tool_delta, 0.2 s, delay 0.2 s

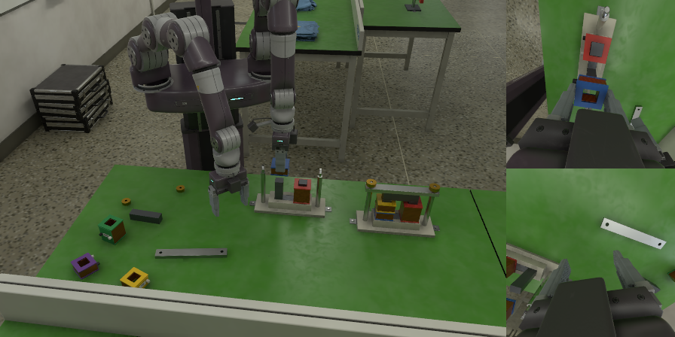R -82 812 970, 0 100 0, -86 0 -50, 82. L 73 771 1126, 0 100 1, -16 1 -99, 54. Base. Camera 948, -1 58 82, 100 2 0

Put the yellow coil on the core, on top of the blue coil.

R505585512499500535500 L497501524499500498489 B500500500
